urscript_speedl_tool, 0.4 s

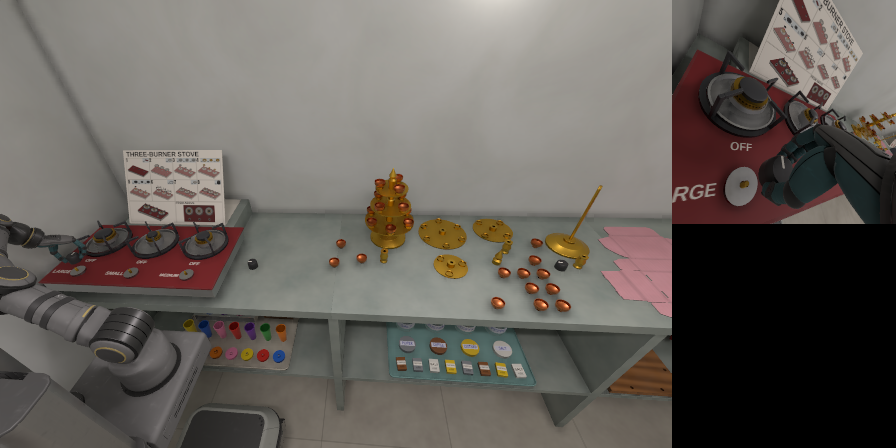R -918 672 729, -5 100 -3, 73 6 68, 28, tips 13 18 104, 18 59 105, 4 58 105. Base. Camera 1678, -3 61 79, 100 4 0

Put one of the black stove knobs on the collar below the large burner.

speedl(in_tool([0.015, -0.016, 0.043, 0.01, 0.02, 0.01]), a=5)
rq_move(211)
set_thumb([0.000, 0.000, 0.000])
set_index([0.000, 0.000, 0.000])
set_middle([0.000, 0.000, 0.000])
set_base([0.000, 0.000, 0.000])
